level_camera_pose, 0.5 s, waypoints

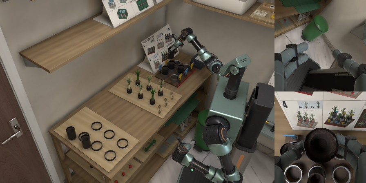R 294 1207 1862, -40 88 28, 57 0 82, 50, tips 0 -33 145, 12 33 147, -12 34 147. L 340 1395 1042, 41 53 74, 80 -60 0, 44, tips 0 31 145, 12 -30 147, -12 -30 147. Base. Camera 1409, 0 67 74, 100 0 0
R573802715460588528557500582050t500500500i500500500m500500500 L585849511541553574580440500044t500500500i500500500m500500500 B500500500

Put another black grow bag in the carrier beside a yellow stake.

R590818727462587530562500579035t500516496i500488498m500486498 L585849511540553574580440500045i500499500m500499500
